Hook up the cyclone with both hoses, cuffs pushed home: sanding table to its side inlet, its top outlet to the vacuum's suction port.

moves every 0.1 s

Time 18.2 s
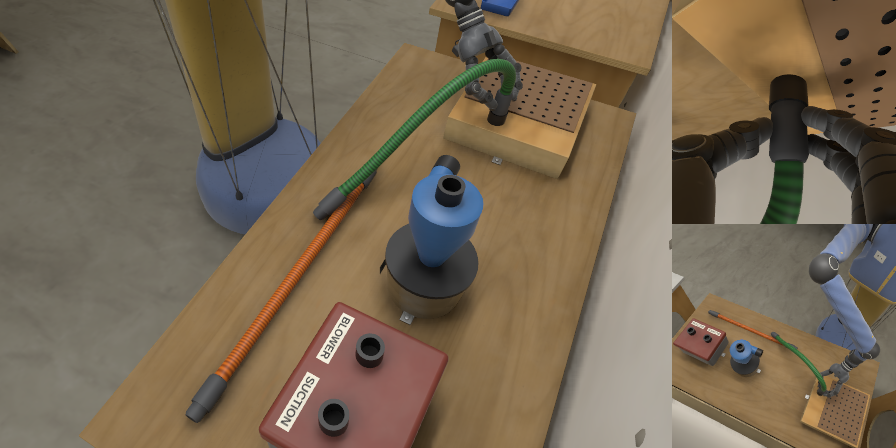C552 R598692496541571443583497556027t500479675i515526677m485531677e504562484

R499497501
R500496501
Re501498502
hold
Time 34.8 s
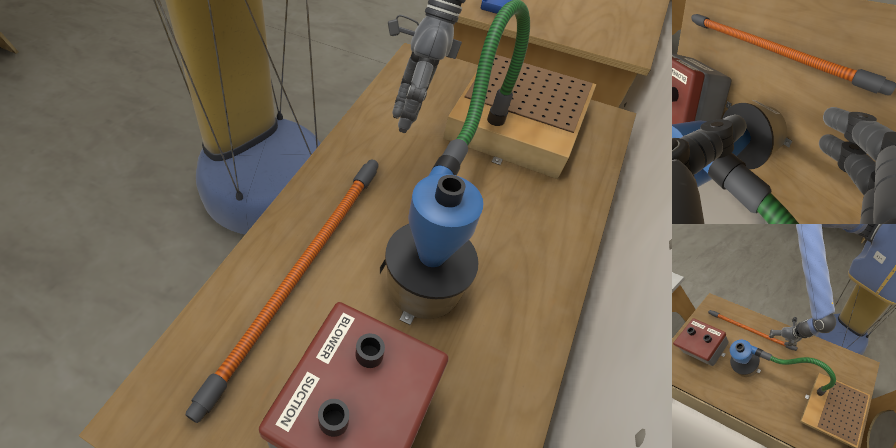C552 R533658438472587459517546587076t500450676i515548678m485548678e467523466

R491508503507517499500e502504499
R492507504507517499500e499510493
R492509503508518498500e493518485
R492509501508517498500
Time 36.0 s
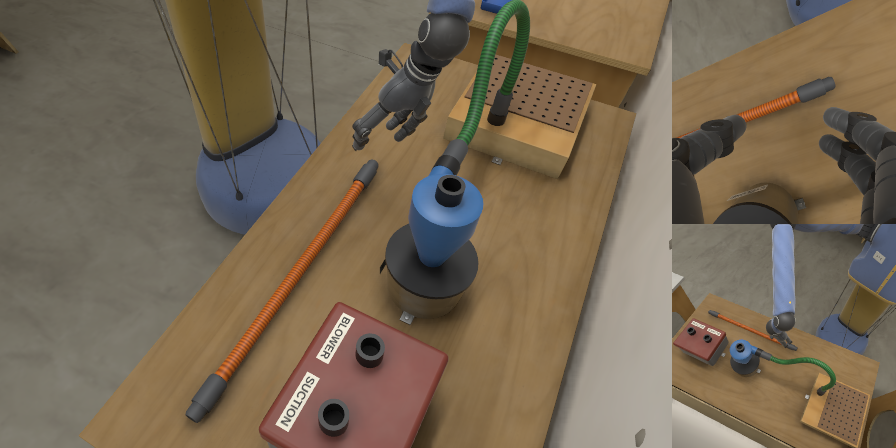C552 R522673441470594517580515557076t500450676i515548678m485548678e450542447

R492513502508518498500
R491513502508517498500
R492513502508517498500
R492513502508518498500
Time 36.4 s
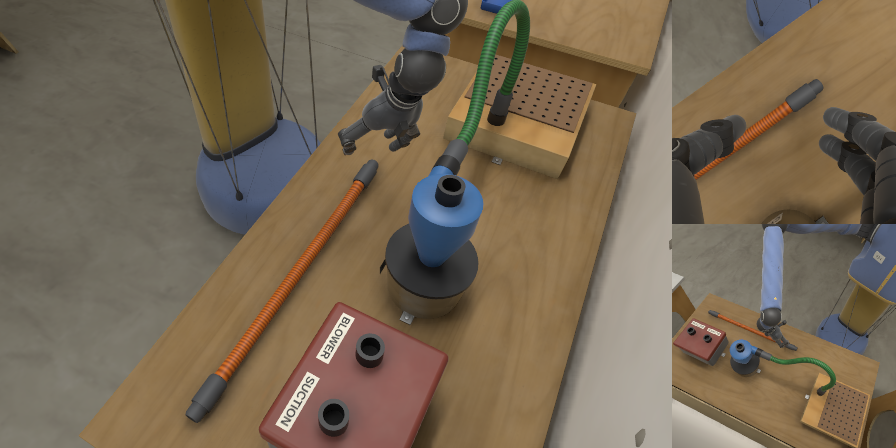C552 R519679442478592533592508538076t500450676i515548678m485548678e438554439

R492514503508518498500
R492514503508517498500
R492515503508517498500e466529487
R493515503508518497500e464529489
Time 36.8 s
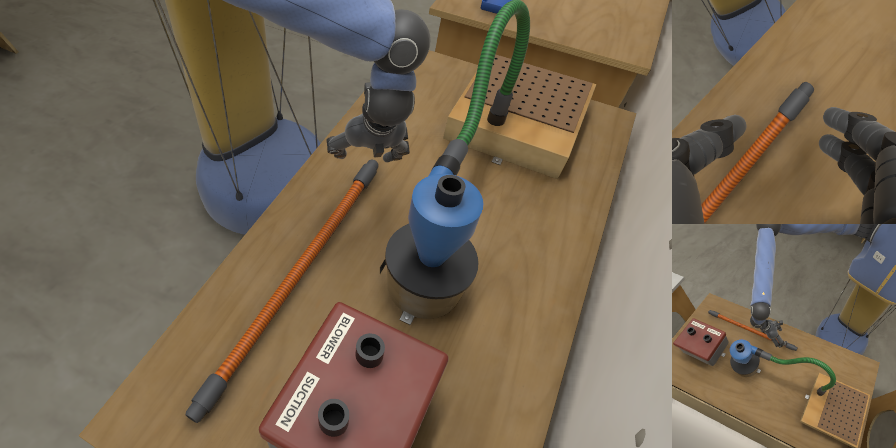C552 R515686443494587550599502510076t500450676i515548678m485548678e423566433

R493514503507518498500e463532490
R494515504507518498500e461541492
R494515505508517497500
R494516505508518497500
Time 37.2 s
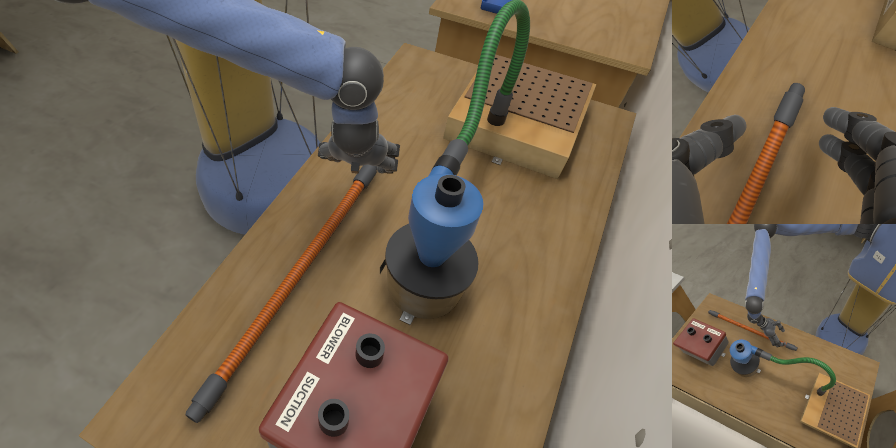C552 R513693444510581558599499483076t500450676i515548678m485548678e406581429

R495515505508518497500
R496516506508517498500
R498515507508517498500
R500516509506513498500
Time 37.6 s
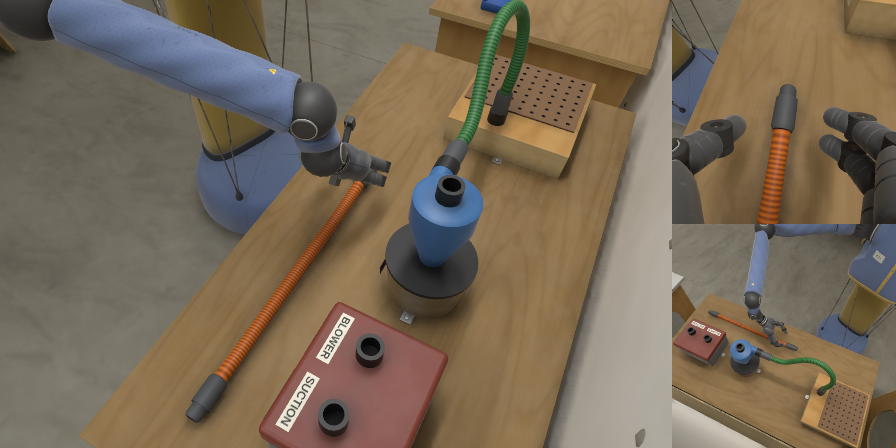C552 R512700447528573562591500458076t500450676i515548678m485548678e389595429

R501516509503508498500
R502511508
hold
hold
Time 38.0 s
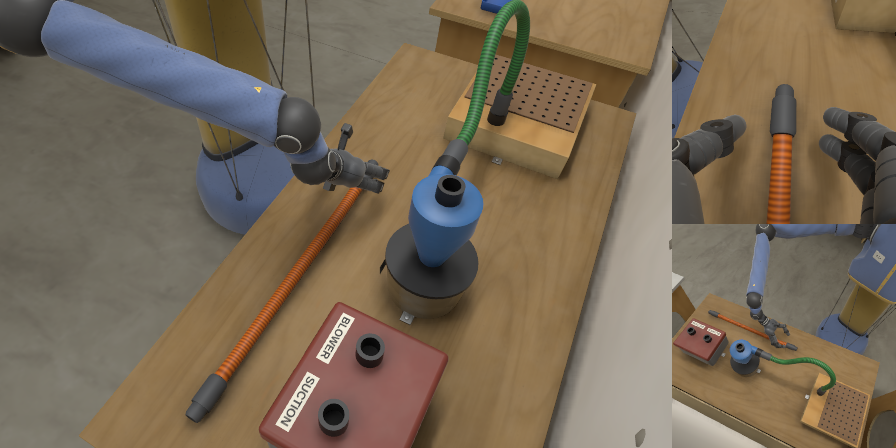C552 R513705449534571562588500452076t500450676i515548678m485548678e385601430

hold
hold
R503509507t500505500i500495500m500495500e507504500
R506519513e511510500
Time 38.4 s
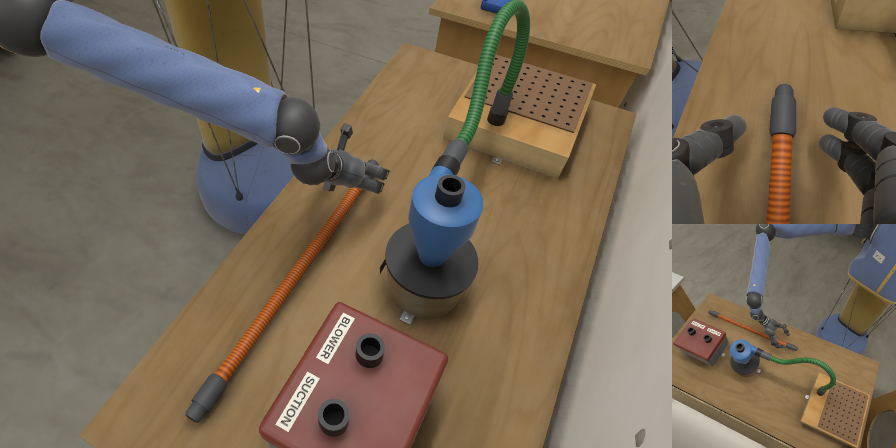C552 R513707450534571562588500452074t500451676i515548678m485548678e385601430

R508523516t500505500m500495500e510514502
R508522516t500505500i500495500m500495500
R506518514t500505500i500495500m500495500
R505515512t500505500i500495500m500495500
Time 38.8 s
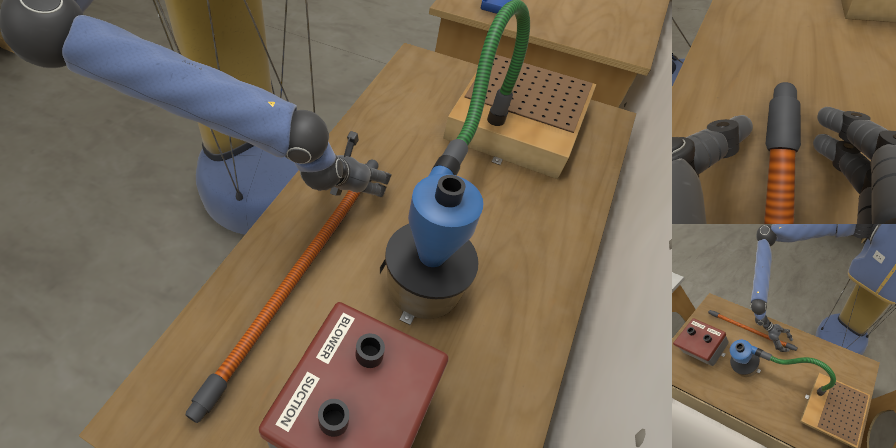C552 R516716455533571562588500452063t500457676i515543678m485542678e389607430

R503508508t500505500i500495500m500495500
Rt500505500i500495500m500495500
Rt500505500i500495500m500495500
Rt500505500i500495500
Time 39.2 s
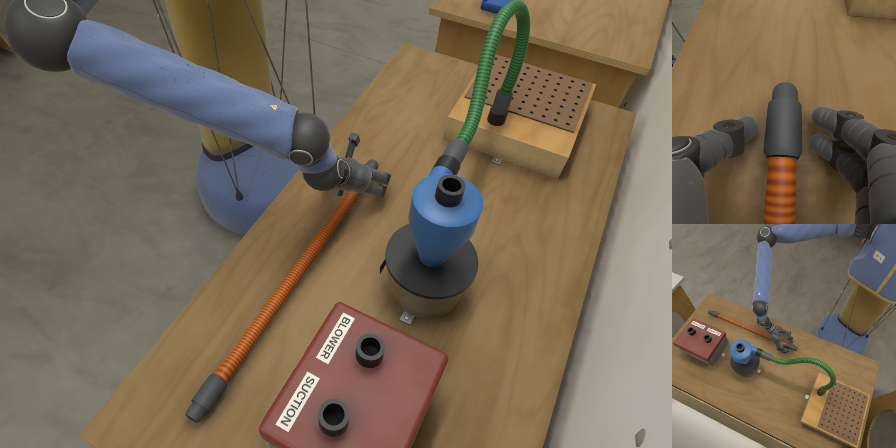C552 R517719457534571562588499452052t500463677i515536678m485538678e390608431

Rt500505500i500495500m500495500
Rt500505500i500495500m500495500
Rt500505500i500495500m500495500
Rt500505500i500496500m500494500
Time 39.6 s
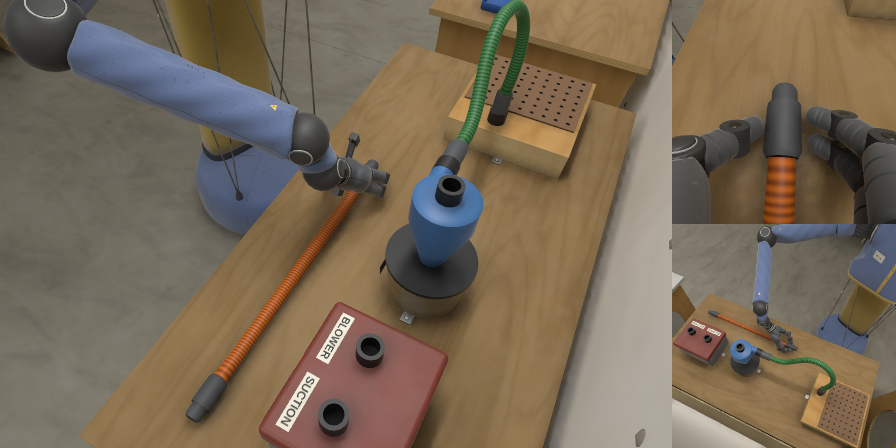C552 R517719457534571562588499452042t500469676i515530678m485536678e390608431

Rt500505500i500496500
Rt500505500i500496500m500494499
Rt500499500i500496500m500494499
Rt500498500i500496500m500494500
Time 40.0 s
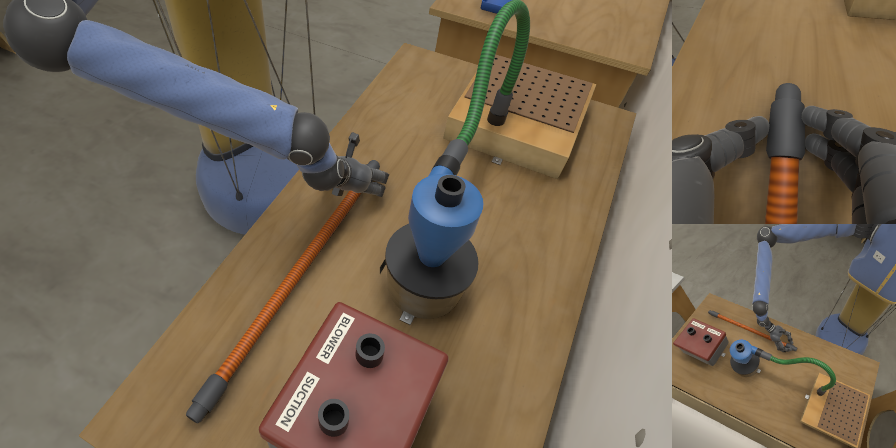C552 R517719457534571562588499452033t500474677i515526678m485532678e390608431

Ri500501500
Rm500495500
Rm500494500
hold
